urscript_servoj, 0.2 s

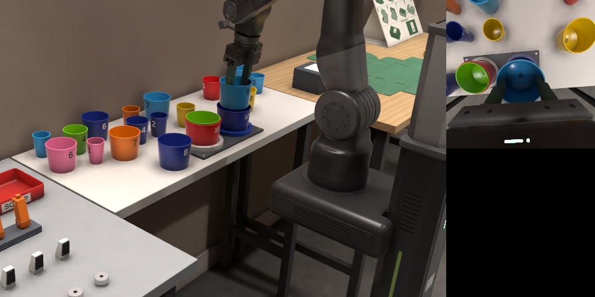R joints 0 17 110 0 44 -1, 432 -67 945, 16 0 -99, 1 -100 0, 62. Torso joints 414. Base. Camera -489 1200 1478, 54 -72 -42, -78 -62 6
servoj([0.0050, 0.2961, 1.9127, 0.0003, 0.7753, -0.0114])
rq_move(111)
set_torso([0.414])
set_base([0.000, 0.000, 0.0000])

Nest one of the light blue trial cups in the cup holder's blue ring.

servoj([0.0073, 0.3458, 1.9409, 0.0019, 0.6976, -0.0151])
rq_move(104)
set_base([0.000, 0.000, -0.0006])
